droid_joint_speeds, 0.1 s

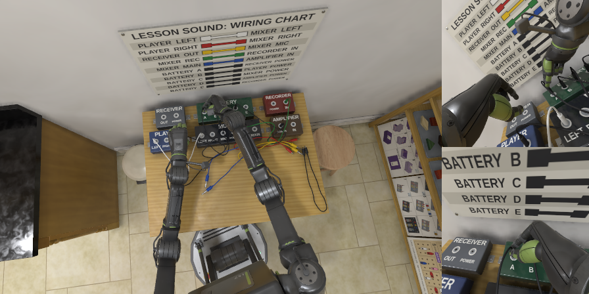R joints 51 8 -11 48 26 -48 37, 745 -173 920, 26 57 -78, 91 -42 0, 0, tips 14 40 125, 16 53 126, 7 44 66, -10 42 58, -22 41 53. L joints 36 -7 -30 76 -8 -38 20, 668 -55 977, 58 -20 -79, -75 26 -61, 7, tips 15 -31 125, 15 -62 126, 6 -44 75, -10 -40 66, -21 -39 60. Torso joints 467. Base. Camera 339 -86 1965, 20 -8 -98, -38 -92 0

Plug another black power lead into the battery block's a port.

[-0.01, 0.00, 0.00, -0.03, 0.02, 0.03, -0.02, 1.00, 0.000, 0.000, 0.000, 0.000, 0.000, 0.000, 0.000, 0.000, 0.012, 0.000, 0.000, 0.000, 0.000, 0.000, 0.000, 0.00, 0.00, 0.00, 0.00, 0.00, 0.00, 0.00, 0.93, 0.000, 0.000, 0.000, 0.000, 0.000, 0.000, 0.000, 0.000, 0.000, 0.000, 0.000, 0.000, 0.000, 0.000, 0.000, 0.000, 0.000, 0.000, 0.00]
